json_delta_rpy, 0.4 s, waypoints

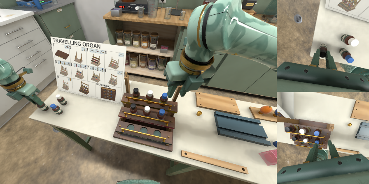R 406 -126 236, 10 3 -99, 14 -99 -1, 33. L 487 505 64, 0 0 -100, -22 -97 0, 19. Base. Head 0 50. Camera 173 0 518, 64 0 -77, 0 -100 0

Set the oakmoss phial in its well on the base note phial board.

{"right": {"position": {"x": -20.7, "y": -128.6, "z": -52.8}, "rotation": {"roll": 1.2, "pitch": -8.0, "yaw": 23.7}}, "left": {"position": {"x": -68.9, "y": -70.5, "z": 33.9}, "rotation": {"roll": 0.0, "pitch": -0.1, "yaw": 0.0}, "grip": 0.01}, "base": {"forward": -0.1, "left": -0.2, "turn_left": 0.0}}
